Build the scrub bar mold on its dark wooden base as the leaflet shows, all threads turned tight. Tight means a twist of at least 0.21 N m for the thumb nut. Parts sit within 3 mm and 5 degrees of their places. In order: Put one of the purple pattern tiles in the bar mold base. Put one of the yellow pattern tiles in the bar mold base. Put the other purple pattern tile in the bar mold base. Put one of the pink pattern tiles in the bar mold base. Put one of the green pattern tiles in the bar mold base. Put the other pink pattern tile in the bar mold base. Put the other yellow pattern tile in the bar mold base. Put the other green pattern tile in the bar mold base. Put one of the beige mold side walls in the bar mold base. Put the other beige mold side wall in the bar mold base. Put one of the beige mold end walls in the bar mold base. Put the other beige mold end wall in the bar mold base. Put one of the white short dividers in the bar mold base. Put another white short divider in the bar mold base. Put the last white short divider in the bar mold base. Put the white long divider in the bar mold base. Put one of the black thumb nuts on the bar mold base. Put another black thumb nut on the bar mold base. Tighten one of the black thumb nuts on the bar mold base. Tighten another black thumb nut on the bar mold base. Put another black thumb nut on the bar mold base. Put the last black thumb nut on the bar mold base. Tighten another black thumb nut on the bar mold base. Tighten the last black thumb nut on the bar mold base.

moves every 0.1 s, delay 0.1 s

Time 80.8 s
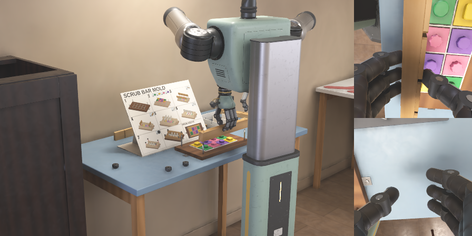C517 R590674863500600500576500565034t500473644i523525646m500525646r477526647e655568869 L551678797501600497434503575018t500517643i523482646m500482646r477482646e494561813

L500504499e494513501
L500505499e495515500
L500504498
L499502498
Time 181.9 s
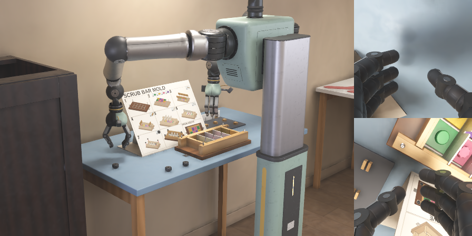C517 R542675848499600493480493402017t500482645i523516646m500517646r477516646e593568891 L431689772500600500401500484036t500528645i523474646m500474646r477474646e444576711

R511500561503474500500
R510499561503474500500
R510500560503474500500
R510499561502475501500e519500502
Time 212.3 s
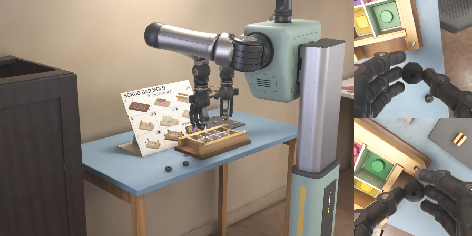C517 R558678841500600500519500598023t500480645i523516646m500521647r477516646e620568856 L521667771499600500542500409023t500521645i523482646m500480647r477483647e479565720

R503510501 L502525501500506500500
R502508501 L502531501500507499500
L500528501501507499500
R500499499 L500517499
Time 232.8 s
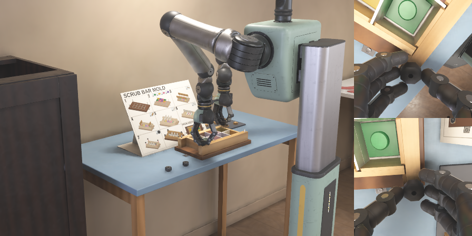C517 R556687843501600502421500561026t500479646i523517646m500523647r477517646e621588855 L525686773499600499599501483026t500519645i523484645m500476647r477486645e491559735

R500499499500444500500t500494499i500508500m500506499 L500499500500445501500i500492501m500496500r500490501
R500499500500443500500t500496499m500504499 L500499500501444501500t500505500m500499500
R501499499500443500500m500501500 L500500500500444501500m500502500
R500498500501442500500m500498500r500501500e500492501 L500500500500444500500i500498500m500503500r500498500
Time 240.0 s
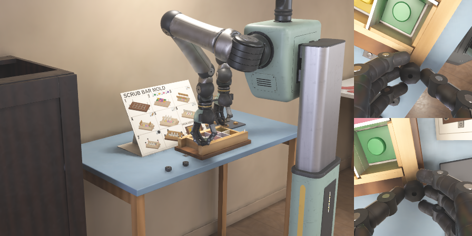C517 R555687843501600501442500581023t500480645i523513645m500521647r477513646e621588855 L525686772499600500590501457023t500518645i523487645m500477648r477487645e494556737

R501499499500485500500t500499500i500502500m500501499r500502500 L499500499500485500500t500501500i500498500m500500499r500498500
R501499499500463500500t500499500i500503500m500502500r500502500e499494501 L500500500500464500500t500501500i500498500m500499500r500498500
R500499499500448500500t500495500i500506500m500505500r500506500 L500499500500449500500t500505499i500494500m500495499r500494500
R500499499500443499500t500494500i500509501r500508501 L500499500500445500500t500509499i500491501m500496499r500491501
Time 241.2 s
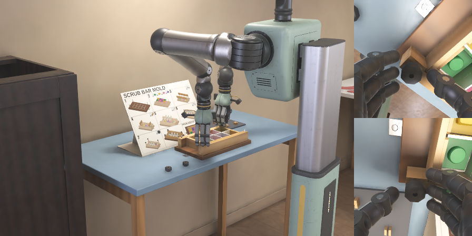C517 R555687844498600500458499409034t500473645i523524646m500526647r477525646e621581856 L525687773501600499496501600034t500527645i523475647m500475647r477476646e483575727

R499499499501444500500 L499499499500445501500e496513494
R499499499500442500500 L500499498500444500500
R500499499500442499500e491492499 L500498498500444500500
R499498498501443500500 L500499498500445500500
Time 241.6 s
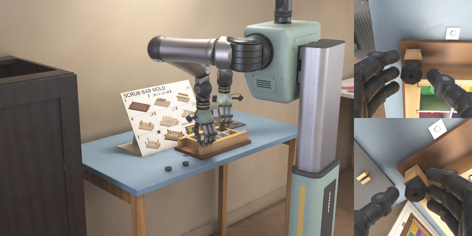C517 R555687844499600499531499405034t500473645i523524646m500525647r477525646e620579856 L524686773501600500431501572034t500527645i523475647m500475647r477476646e481579725

R499499498501443500500 L499500497500444501500
R500499498500443500500e490491498 L500500497500443500500e499510496
R499499498500443500500 L501499498500444500500e500503499
R500499498501442500500e492496499 L501499498500444500500e500501500
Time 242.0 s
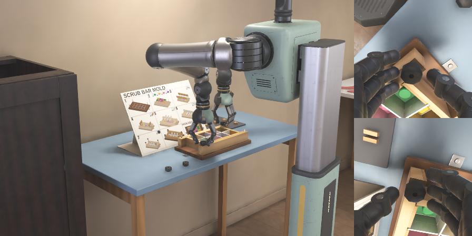C517 R554687844500600498592499460034t500473645i523524646m500525647r477525646e616575856 L524686773501600500400501498034t500527645i523475647m500475647r477476646e480584722

R501499497500443500500 L501500498500444500500e500501500
R501498497500443500500e494498499 L500499498500444500500e501499502
R500499498501443500500e497503500 L501499498500445500500
R501500498501442500500 L502499498500444500500e501498502
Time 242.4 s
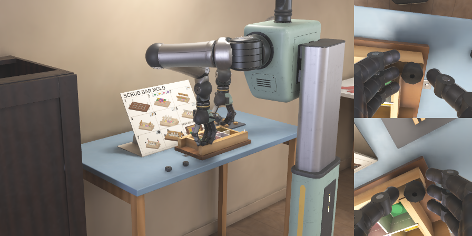C517 R554686844501600498590500543034t500473645i523524646m500525647r477525646e614572855 L524686772500600501435501424034t500527645i523475647m500475647r477476646e480584722

R501499498500443500500 L501500498500444500500
R501498498500443500500 L501499498500444501500e501508500
R501498498500456500500 L501499498500456500500
R500499498501479500500 L501499499500479500500
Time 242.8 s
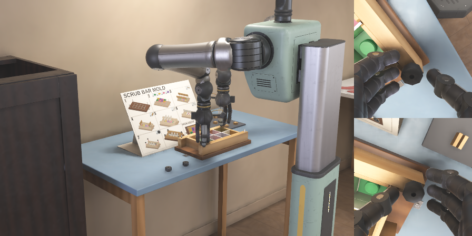C517 R555687843502600500527500596034t500473645i523524646m500525647r477525646e613571855 L524686772499600501512501401034t500527645i523475647m500475647r477476646e480586722

R500499498501494500500
hold
hold
R501499499500502500500t500504500i500497500m500496500r500497500 L500499499500501500500t500496500i500503500m500504500r500502501
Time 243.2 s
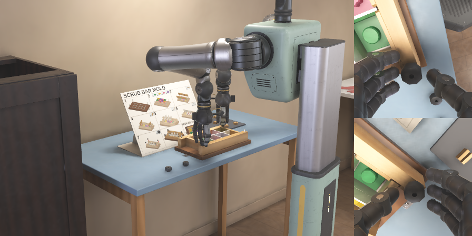C517 R555686843502600501507499600034t500473645i523524646m500525647r477525646e612570855 L525686772499600501530501405034t500527645i523475647m500475647r477476646e480587722

R501499499500504500500t500506500i500495500m500494500r500495500 L500500499500503500500t500494500i500505500m500506500r500504501
R501499498500504500500 L500500498500504500500i500505500r500505500
R500499498500503500500t500505500i500495500m500494500r500495500 L501499498501504500500t500494500i500505500m500506500r500506500
R500499498500503500500t500505500i500495500m500499500r500495500 L501499498501503500500t500494500i500505500m500500499r500506500
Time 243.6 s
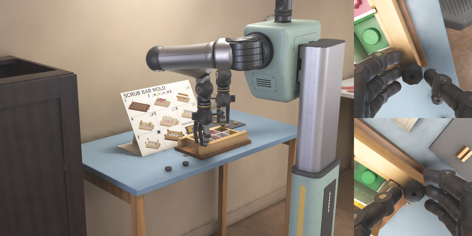C517 R555687843502600501512499599026t500477645i523521646m500521647r477521646e613570855 L525686772499600500527501404026t500522645i523479647m500478647r477479647e480587722

R500499498500504500500t500505500i500495500r500495500 L500499498500503500500t500499500i500505500m500500499r500505500
R500499498500504500500t500500499i500495500r500495500 L500499498500504500500i500505500r500506500
R500499499500503500500i500495500r500495500 L500500499500504500500i500505500r500506500
R500499499500503500500t500499500i500495500r500495500 L500500499500503500500i500505500
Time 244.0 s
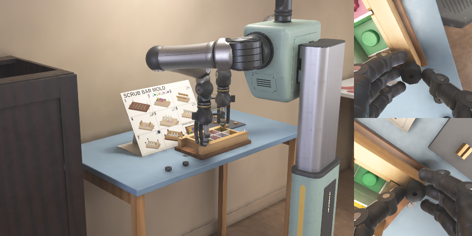C517 R555687843502600500517499599023t500481645i523515647m500522647r477515647e612571855 L525686772499600501522501402026t500521646i523485647m500477647r477485647e480587722

R500499499500504500500t500506498i500498499m500495498r500498499 L500499499500503500500t500487495i500505498m500506498r500505497
R501499499500504500500t500519493i500493497m500489497r500493497 L500499499500504500500t500475489i500509495m500512496r500510495
R501499499500507500500t500529486i500488494m500483494r500488494 L500499499500507500500t500467482i500513493m500518494r500513493
R500499499500525500500t500530484i500488494m500481493r500488494 L500499500501525500500t500470484i500510495m500519494e500491502
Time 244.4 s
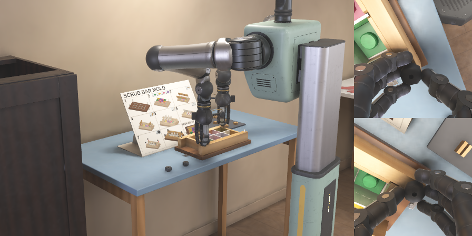C517 R555687843502600500522500598021t500482644i523510645m500521647r477510645e613571855 L525687772499600501517501401023t500518645i523492645m500477646r477493644e480587722

R500499501500545500500i500491496m500477492r500491496 L499499501501544500500i500506498m500522493
R501499503500555500500t500526486m500474491 L499498503500553500500t500475486m500524492r500503500
R502499503500558500500i500498500r500498500 L500498503500556500500m500526491e503485507
R503499503500557500500i500499500m500472490 L501498503500556500500i500501500
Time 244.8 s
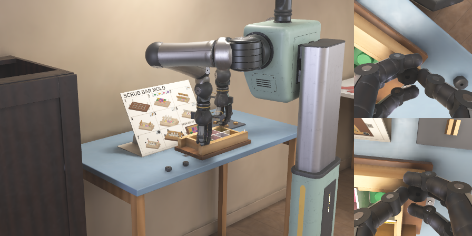C517 R554687842502600499570499571019t500487643i523498640m500524647r477498640e614574855 L524687771500600501463501407021t500513643i523501640m500475647r477503640e480583723

R503499502500557500500e504508501 L502498503500556500500
R504498502500557500500 L503498503500555500500t500475486i500501500e505486509
R505498501500558500500 L504498502500556499500
R505499500500558500500 L504499502500556499500e507484510
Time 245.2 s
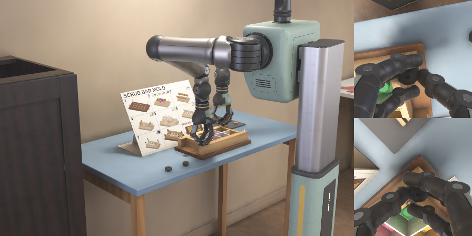C517 R553687844501600498599499484019t500487643i523497640m500524647r477498640e617579856 L523687772501600501404501473021t500513643i523502640m500475647r477504640e482575726

R505499499500557501500 L505498501500556500500e508484511
R505498498500557501500 L506498500501556500500e509486511
R505498497500556500500 L506499499500556500500e509485511
R504499497500557500500 L506499498500556500500e509484511
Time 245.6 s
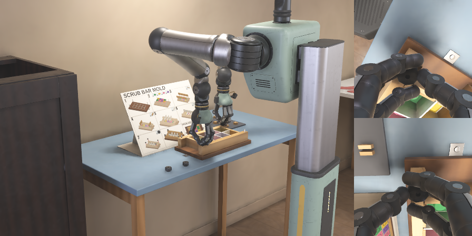C517 R554687845499600499562499421019t500487643i523497640m500524647r477498640e620581856 L523687773501600500410501544021t500513643i523503640m500475647r477504640e484570729

R503498496500557500500 L505499497500556499500e510485511
R503498495500557500500 L505499496500557499500e510486510
R502498495500557500500 L505499495500556500500e511487510
R501498495500557500500 L504499494500556500500e506493505
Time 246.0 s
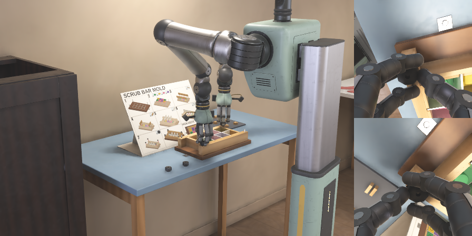C517 R555687845499600499472499404019t500487643i523497640m500524647r477498640e622585856 L524687774500600499481501598021t500513643i523503640m500475647r477504640e490562734

R500498495501557500500 L503499494500556499500e504495503
R499498495501556500500 L502499494500555499500e501499501
R498498496501557500500t500524487 L501499493500556499500t500475487m500527491e501499501
R498498496500557501500 L500499494500556500500e498502499
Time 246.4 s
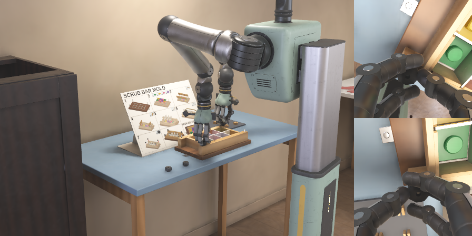C517 R556687844499600501410500456019t500487643i523497640m500525647r477498640e623587855 L525687774500600499559501581021t500513643i523503640m500475647r477504640e491560735

R497498497500558501500e494500499 L499499494500557500500
R496498498500558500500e492497500 L498499494500556500500e499500499
R496498499501554500500e493500500 L498499494500552500500e499500499
R496498499501534500500 L497499494500533499500i500501500m500527490r500501500e501498500
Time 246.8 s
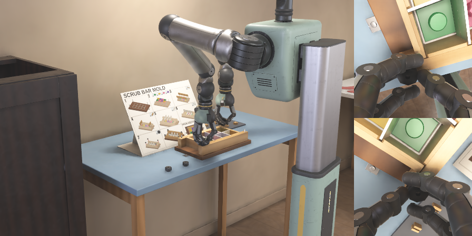C517 R556687843500600501407500537020t500487644i523497640m500525648r477498640e622588855 L526687773499600500599501512020t500513644i523503640m500475647r477504640e491560735

R497499500501514500500 L496500498500513500500t500477488
R497499501
Lt500479489i500499500m500526490r500499500
L496500498500503500500t500480490i500498501m500526491
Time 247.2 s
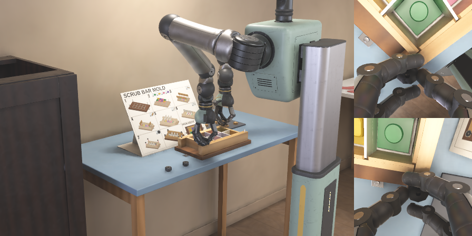C517 R556687843501600502416500555020t500487644i523497640m500525648r477498640e621588855 L526686773499600500600501492019t500512644i523504640m500475647r477504640e492559736

Rt500523487m500471489 L496500498500516500500
L496500498500530500500r500499501
L496500498500536500500
R496498500500501500500 L496500498500535500500
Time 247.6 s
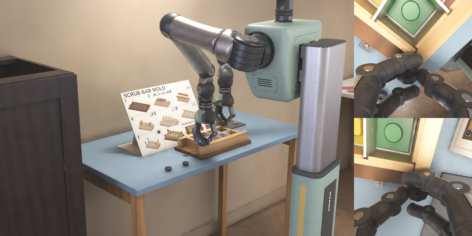C517 R556687843501600502417500555020t500487644i523497640m500525648r477498640e621588855 L526686772499600500593501464020t500513644i523502641m500475647r477503641e494557737

L496500498500523500500
L496500498500510500500
Lt500481491
Lm500526491
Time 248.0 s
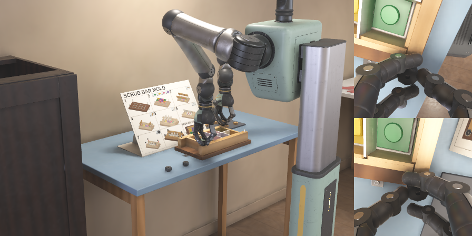C517 R556687843501600501417500555020t500486644i523497640m500525648r477498640e621588855 L526686772499600500581501441020t500513644i523502641m500475647r477503641e495555738

Lt500485494m500520494
Lt500495498m500507499
Lt500500499m500499500
Lt500500499i500499500r500499500
L498500499t500500499i500498500m500499500r500498500
Li500498500m500499500
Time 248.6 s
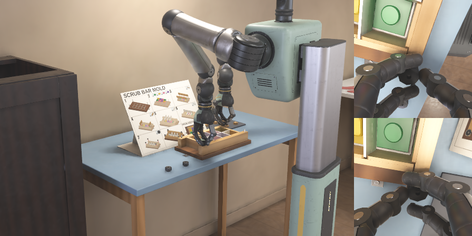C517 R556687843501600501417500555021t500486644i523497640m500525648r477498640e621588855 L525686772499600500580501440025t500516645i523501641m500474647r477502641e495555738

Lt500501500i500496501m500497500r500496501
Lt500505500i500488503m500494500r500488503
Lt500510500i500480504m500492499r500480504
Lt500511499i500481503m500495499r500480503
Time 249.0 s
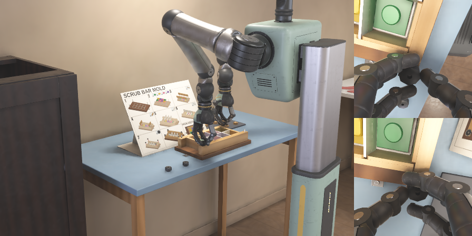C517 R556687843501600501417500555021t500486644i523497640m500525648r477498640e621588855 L525686772499600500580501440032t500520645i523494643m500470648r477494643e495555738

Lt500507500i500486502m500498499r500485502
Lt500502500m500501499
Rt500524487m500470488 Li500496501m500502500r500496501
Lm500503500
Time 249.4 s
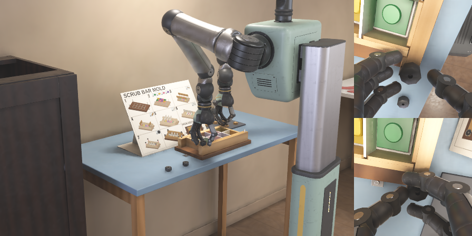C517 R556687843501600501417500555020t500486644i523497640m500525648r477498640e621588855 L525686772499600500580501440042t500527645i523477646m500468646r477476646e495555738

hold
Lm500503500r500499500
Lm500503500
Lm500503500
Lm500503500
L499500499500498500500m500503500
L500500499500497500500
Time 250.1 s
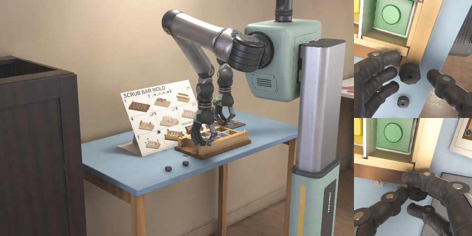C517 R556687843501600501417500555020t500486644i523497640m500525648r477498640e621588855 L525686772499600500580501440037t500527645i523476646m500473646r477475646e495555738

L500499499501497500500
L500499499501494500500
L500499499500480500500
L500500499500465500500
